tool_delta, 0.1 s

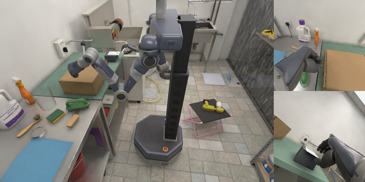R -166 662 1429, -85 51 12, -51 -86 8, 28, tips 15 26 125, 21 68 125, 4 68 125, -12 69 122, -27 71 109. L -411 505 841, -18 77 62, 96 0 28, 0, tips 15 -42 124, 21 -52 126, 4 -50 125, -13 -51 121, -28 -53 109. Base. Camera 1616, -3 64 77, 100 5 0

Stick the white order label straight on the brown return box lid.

R502499515500500500499t500499500i500500501m500500500l500500500 L500500501t500498499i499503499m500500499r500500500l500500500 B500500500
